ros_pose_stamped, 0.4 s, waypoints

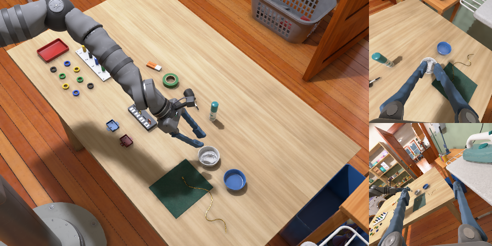R 324 -545 244, 96 19 -19, 10 -91 -41, 124. L 666 -164 119, 51 -46 -73, -67 -74 -1, 19. Camera 305 -643 1159, 28 45 -85, 88 -47 4
right_pose: {position: {x: 0.3241, y: -0.5445, z: 0.2436}, orientation: {x: -0.766, y: 0.091, z: -0.606, w: 0.193}}
right_gripper: {position: 0.1240}
left_pose: {position: {x: 0.6661, y: -0.1642, z: 0.1193}, orientation: {x: 0.867, y: -0.334, z: 0.346, w: 0.129}}
left_gripper: {position: 0.0193}

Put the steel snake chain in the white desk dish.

right_pose: {position: {x: 0.3244, y: -0.5444, z: 0.2436}, orientation: {x: -0.766, y: 0.091, z: -0.606, w: 0.193}}
left_pose: {position: {x: 0.6383, y: -0.1397, z: 0.1549}, orientation: {x: 0.867, y: -0.335, z: 0.346, w: 0.132}}
left_gripper: {position: 0.0698}
